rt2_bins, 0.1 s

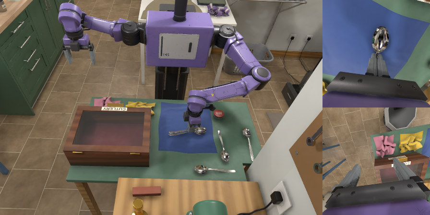R 300 -448 310, 0 0 -100, 0 100 0, 94. L 467 67 41, 0 0 -100, 100 10 0, 6. Base. Camera 1150 -117 931, -68 3 -73, 0 100 4

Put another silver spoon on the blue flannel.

0 128 128 128 128 128 128 0 128 128 127 128 128 128 255 128 128 128
